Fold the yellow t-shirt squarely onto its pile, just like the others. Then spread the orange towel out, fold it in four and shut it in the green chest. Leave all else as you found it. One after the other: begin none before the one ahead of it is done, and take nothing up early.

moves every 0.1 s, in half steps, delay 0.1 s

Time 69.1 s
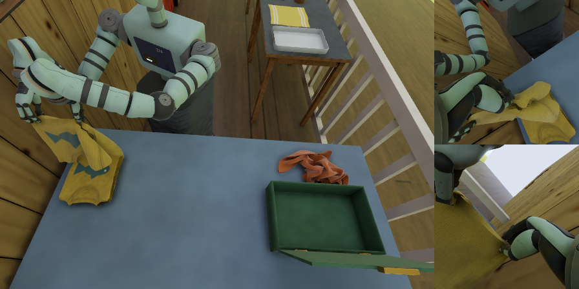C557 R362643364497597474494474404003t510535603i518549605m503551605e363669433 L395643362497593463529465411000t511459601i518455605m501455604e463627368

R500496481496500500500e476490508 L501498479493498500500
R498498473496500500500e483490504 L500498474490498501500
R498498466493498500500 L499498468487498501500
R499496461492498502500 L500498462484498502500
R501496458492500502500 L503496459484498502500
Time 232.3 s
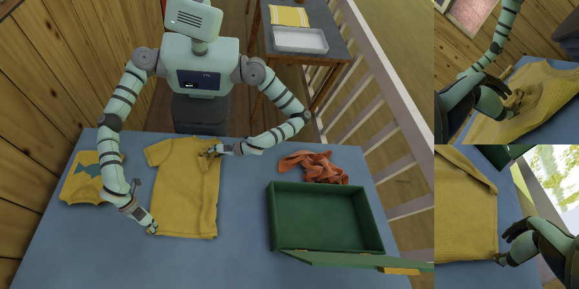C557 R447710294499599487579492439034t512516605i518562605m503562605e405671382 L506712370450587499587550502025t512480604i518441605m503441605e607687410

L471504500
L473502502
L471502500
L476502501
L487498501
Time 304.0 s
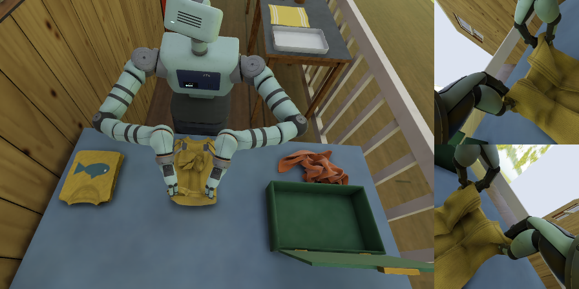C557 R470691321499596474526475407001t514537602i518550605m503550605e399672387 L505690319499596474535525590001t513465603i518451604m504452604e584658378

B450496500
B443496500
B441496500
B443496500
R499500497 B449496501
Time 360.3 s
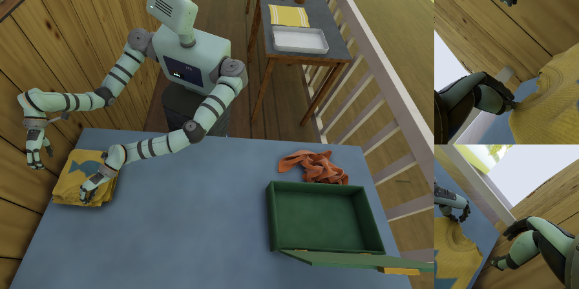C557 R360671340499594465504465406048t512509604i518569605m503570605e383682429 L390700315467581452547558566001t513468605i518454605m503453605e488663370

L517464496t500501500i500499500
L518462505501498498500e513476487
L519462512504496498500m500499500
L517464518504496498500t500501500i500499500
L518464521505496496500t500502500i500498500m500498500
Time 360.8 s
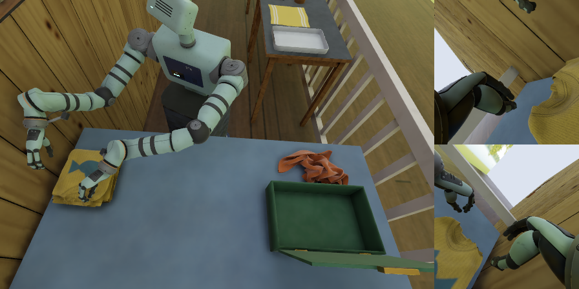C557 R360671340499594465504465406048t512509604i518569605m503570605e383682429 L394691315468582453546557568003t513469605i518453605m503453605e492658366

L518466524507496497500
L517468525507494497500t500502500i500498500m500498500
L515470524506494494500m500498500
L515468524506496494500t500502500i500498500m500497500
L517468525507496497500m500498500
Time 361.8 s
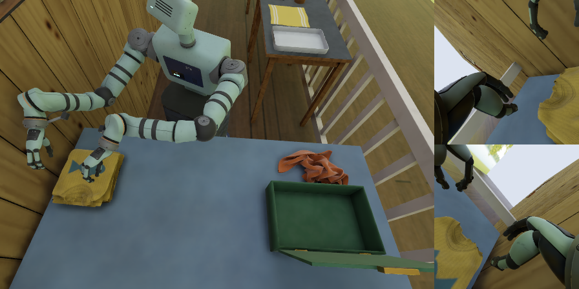C557 R360671340499594465504465406048t512509604i518569605m503570605e383682429 L402675328479589460543545578013t512474605i518448605m503448605e497648363

L514474530504494493500t500503500i500497500m500497500
L514474530504494493500
L513474532505496492500t501503500i500497500m500497500
L513476532507496493500
L511480531504496493500t500503500i500497500m500497500
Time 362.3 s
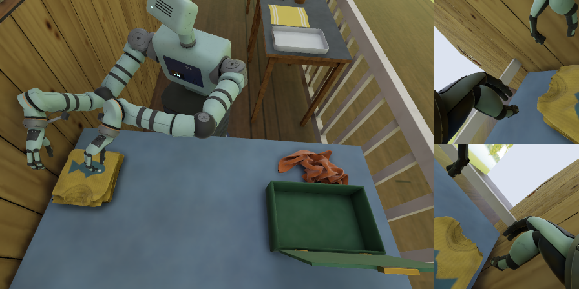C557 R360671340499594465504465406048t512509604i518569605m503570605e383682428 L406669337487592464542538582020t513477605i518444605m503444605e496644363

L510484525503496495500t500502500
L507486519502496497500t500502500
L506490513502496497500
L505494508
hold
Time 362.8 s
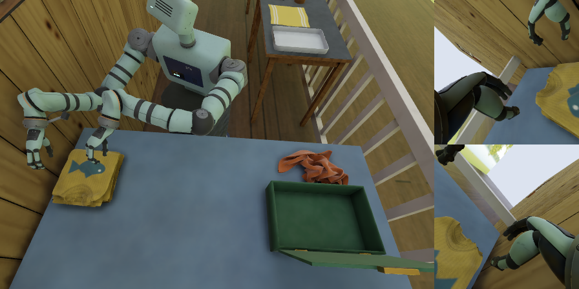C557 R360671340499594465504465406048t512509604i518569605m503570605e383682428 L407666342492594466541534585025t513480605i518442605m503441605e495642364

L503496502
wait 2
L500504504502502501500
L497510505504504500500
L491518506506506502500
L488524507508508503500e494512501
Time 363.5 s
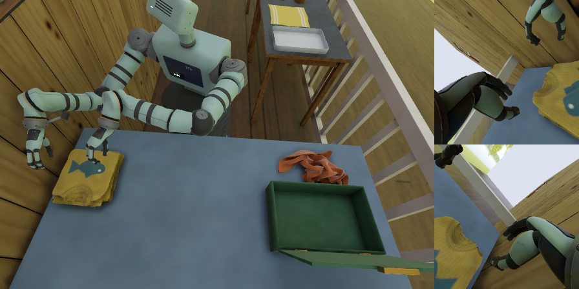C557 R360671340499594465504465406048t512509604i518569605m503570605e383682428 L406668343491594468542533585025t513480605i518442605m503441605e495642364

L483530508511510502500
L479534510513510501500
L475536510513512499500
L473534509511512498500
L471532508511512498500
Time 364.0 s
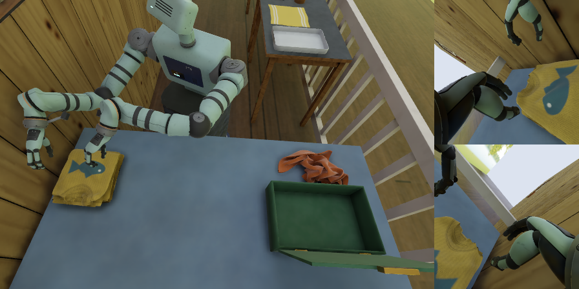C557 R360671340499594465504466406048t512509604i518569605m503570605e383682429 L400678345489597480551523583025t513480605i518442605m503441605e492647365

L469528508512512496500
L464526508512514493500
L462524507510514492500
L462522507510514492500
L462522504510514492500
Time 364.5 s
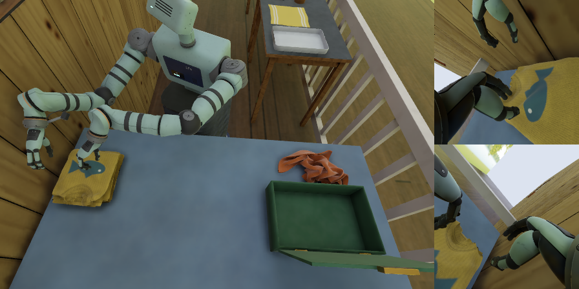C557 R360671340499594465504465406048t512509604i518569605m503570605e383682429 L391686347493599491561512579025t513480605i518442605m503441605e484651370

L463526505509512494500
L467528507508510495500
L474526507505508496500
L482524505502506497500
L490520505501504498500
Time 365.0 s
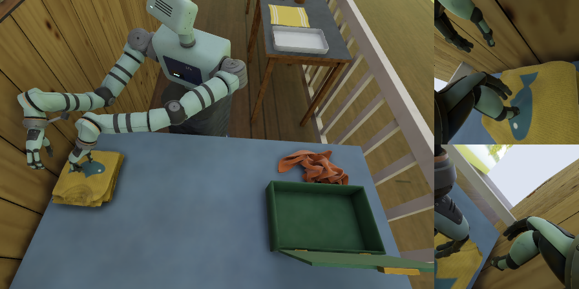C557 R360671340499594465504465406048t512509604i518569605m503570605e383682429 L380695348499600500570501572025t513480605i518442605m503441605e470652383

L495512504
hold
hold
hold
hold
L507498504
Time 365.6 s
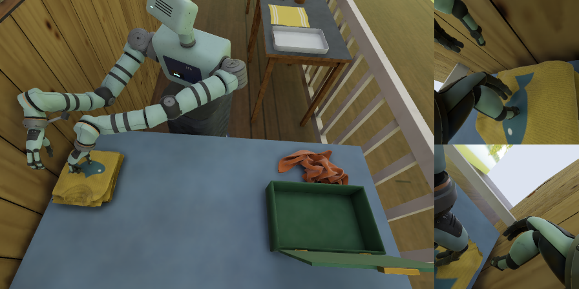C557 R360671340499594465504465406048t512509604i518569605m503570605e383682429 L378698348500600500571500571025t513480605i518442605m503441605e466652389

L507502504
L507504504
L508506503
L508508503
L507508504e497498505
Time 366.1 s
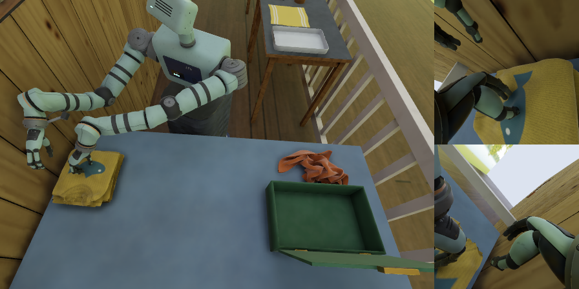C557 R360671340499594465504465406048t512509604i518569605m503570605e383682429 L378700348500600500571500571025t513480605i518442605m503441605e466653389

L507506504500502500500
L508504503
L509508504
L509508504
L508508503
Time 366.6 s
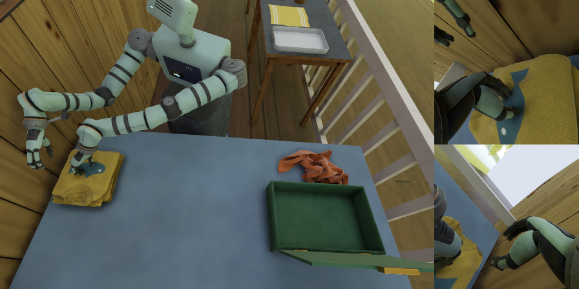C557 R360671340499594465504465406048t512509604i518569605m503570605e383682429 L378703348500600500571500570025t513480605i518442605m503441605e466654389

L508506503
L507506504
L508508503
L509508504
L509508504
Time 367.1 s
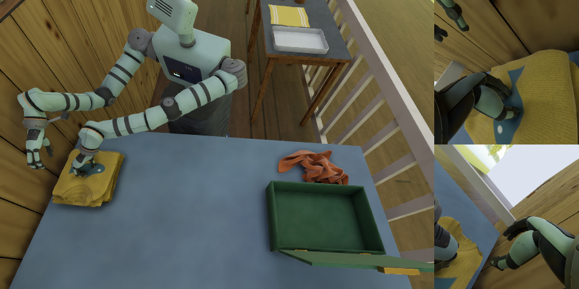C557 R360671340499594465504465406048t512509604i518569605m503570605e383682429 L378706348500600500571500570025t513480604i518442605m503441605e465655390

hold
L508496503t500501500
L506496502
hold
L507498504
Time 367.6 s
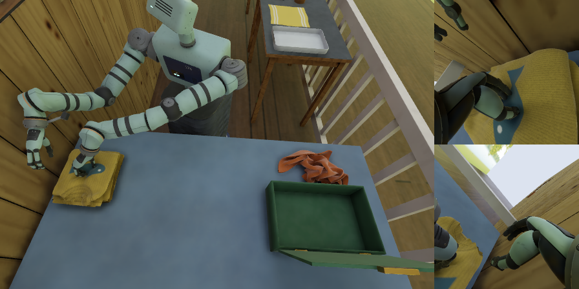C557 R360671340499594465504466406048t512509604i518569605m503570605e383682429 L378706348500600500571500570026t513480604i518442605m503442605e465656390

Li500499500
Lm500499500
hold
L508492503
L508482503500498500500
L509472504
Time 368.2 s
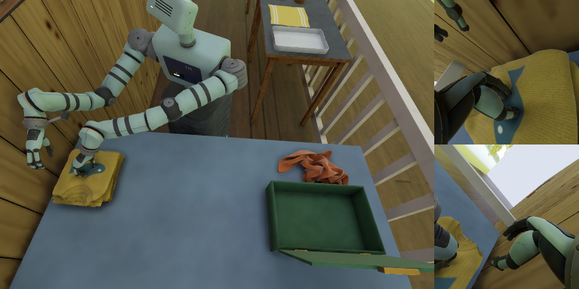C557 R360671340499594465504465406048t512509604i518569605m503570605e383682429 L378705348500600500571500570026t513480604i518441605m503441605e466655389

L509462504499498502500e512478481
L513454501498496503500e516472475
L518448502498494503500
L522446502495492504500
L528450501492490505500
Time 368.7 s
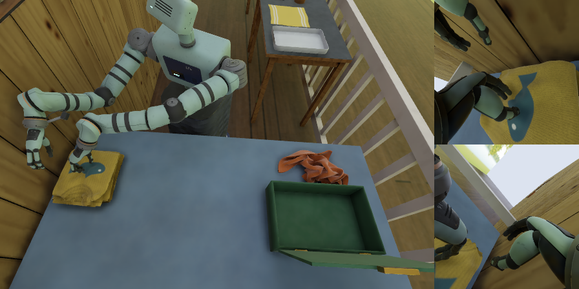C557 R360671340499594465504465406048t512509604i518569605m503570605e383682428 L380695348498600498568503573026t513480604i518441605m503441605e470649383

L534456498491488506500
L541460495490486508500
L545464496488486507500e538488467
L545468496487486506500
L544468495488486504500
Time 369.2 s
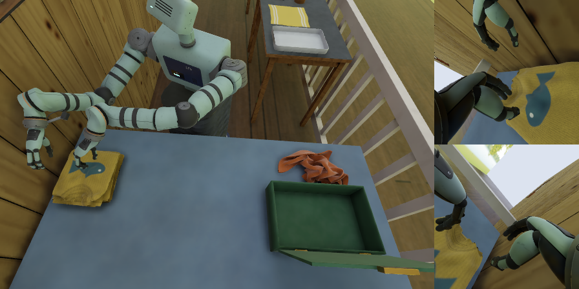C557 R360671340499594465504465406048t512509604i518569605m503570605e383682429 L390684347492599487558515580027t513480604i518441605m503441605e481642372

L543466497490486505500
L541464495488488504500
L539462494489490502500
L538462493490490501500
L535460494490490501500
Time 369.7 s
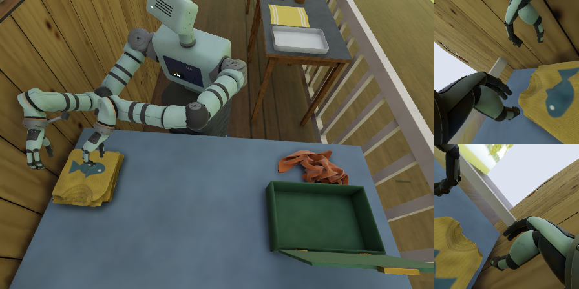C557 R360671340499594465504465406048t512509604i518569605m503570605e383682429 L401675344490596475548527584027t513480604i518441605m503441605e491637367

L532464494492490502500
L528468494493492500500
L519476496493496500500
L516482498496496500500
L510488499
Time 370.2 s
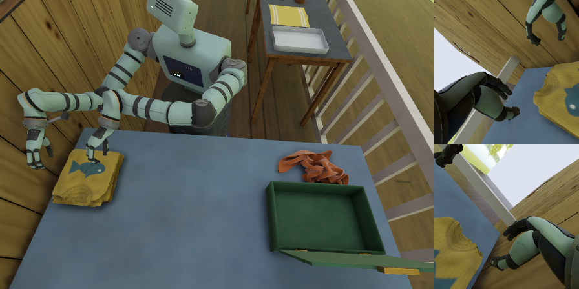C557 R360671340499594465504465406048t512509604i518569605m503570605e383682429 L407667342491594467541534585027t513480604i518441605m503441605e496632365

L504494500
hold
hold
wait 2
B498503502
B495510505
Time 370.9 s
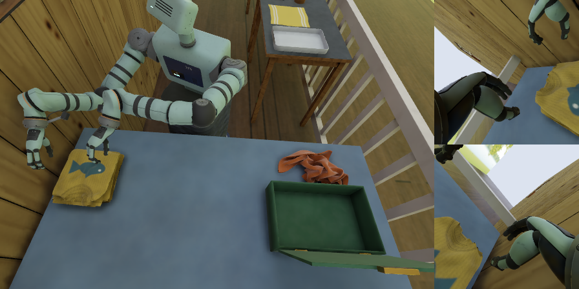C557 R360671340499594465504465406048t512509604i518569605m503570605e383682429 L408666342492594467541534585027t513480604i518441605m503441605e496631365

B492518509
B489525513
B485533517
B481539521
B478544524
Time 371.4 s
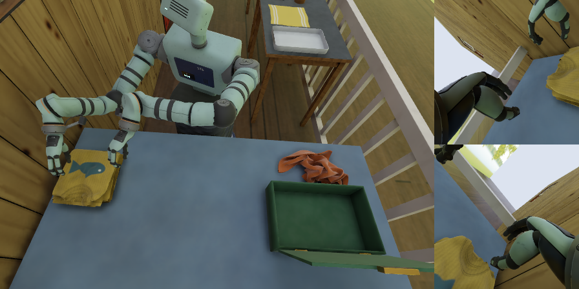C557 R382671333501594465508466407048t512509604i518569605m503570605e398682424 L429667338494594466537533587027t513480604i518441605m503441605e513631365

B476549527
B474554529
B472557530
B471560532
B470562533
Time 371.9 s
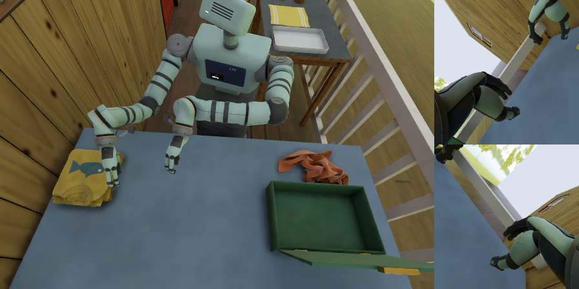C557 R430671324504594466518466408048t512509604i518569605m503570605e435682416 L477667333497594466527533590027t513480604i518441605m503441605e556631369

B470562533
B470562533
B470560533
B471558532
B473555530
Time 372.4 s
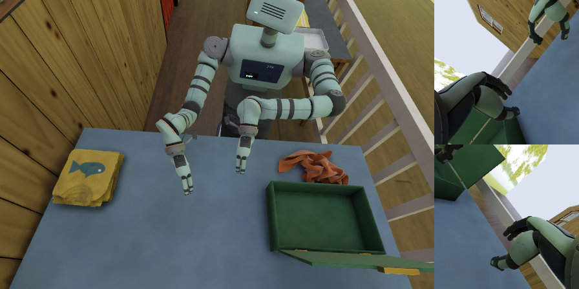C557 R489671319508594467530466411048t512509604i518569605m503570605e481682411 L534666335501594466515533593027t513480604i518441605m503441605e607631380

B475552527
B477547525
B480541522
B484535519
B487529515
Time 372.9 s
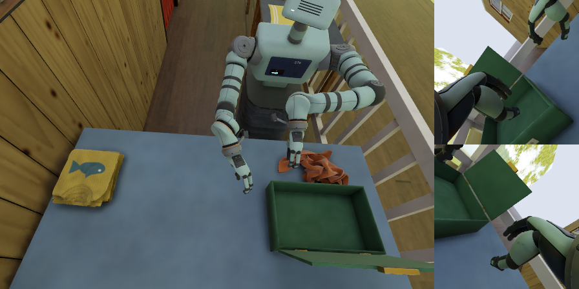C557 R534671320511594467539466414048t512509604i518569605m503570605e519682411 L578666341504594466506534594027t513480604i518441605m503441605e647631394

B490521511
B493514507
B497506504
hold
hold
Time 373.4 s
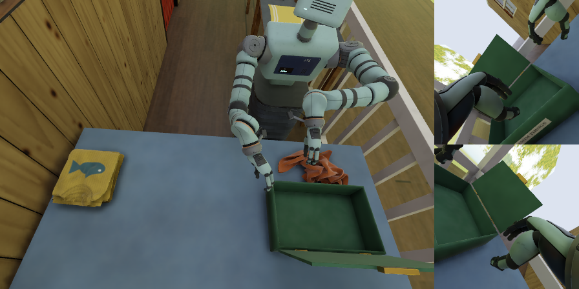C557 R549671322512594468541466416048t512509604i518569605m503570605e533682412 L591666343506594466503534594027t513480604i518441605m503441605e662631400

hold
hold
hold
hold
hold
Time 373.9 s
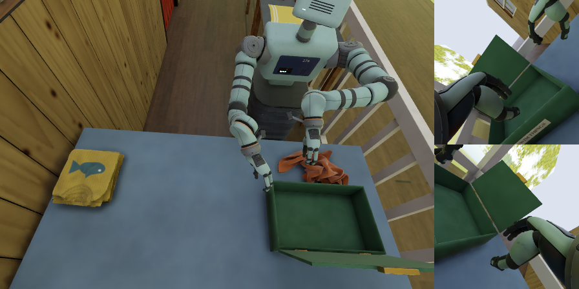C557 R548671322513594468541465416048t512509604i518569605m503570605e533682412 L591666343506594466503534594027t513480604i518441605m503441605e662631400

hold
Re488496500
R502494504e456488505
Re431478511
Re428468513
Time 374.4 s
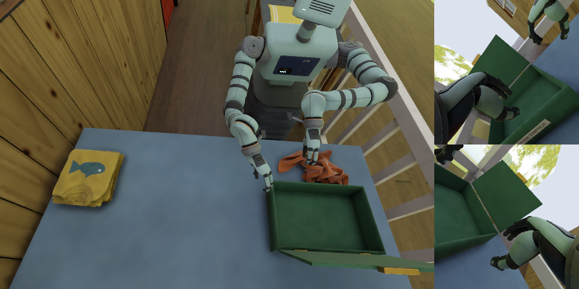C557 R548671322512594468541466416048t512509604i518569605m503570605e529681413 L590666343506594466503534594027t513480604i518441605m503441605e662631400

Re430460512
Re436454511
Re443448511
R502496501e453442510
Re460438510
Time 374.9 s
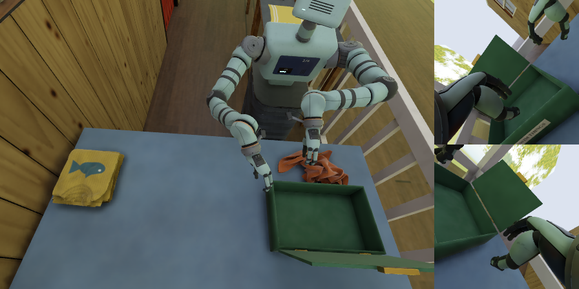C557 R548671322512594468541466416048t512509604i518569605m503570605e510670417 L590666343506594466503534594027t513480604i518441605m503441605e662631400

Re469440508
R500496504e480452506
hold
hold
hold
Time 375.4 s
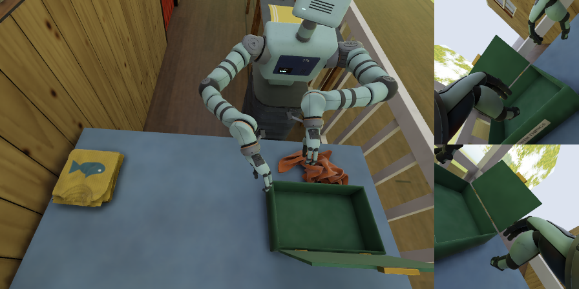C557 R547671322513594468541465416048t512509604i518569605m503570605e501657419 L590666343506594466503534594027t513480604i518441605m503441605e662631400

R506496509502500501500 L513498506502500501500
R512498515 L526498512502502501500t500501500i500499500m500499500
R518498524504498500500 L537500519504502500500
R524500530508498503500i500499500m500499500 L547502523506502502500t500502500i500498500m500498500
R528500537509498504500 L556504527509504501500
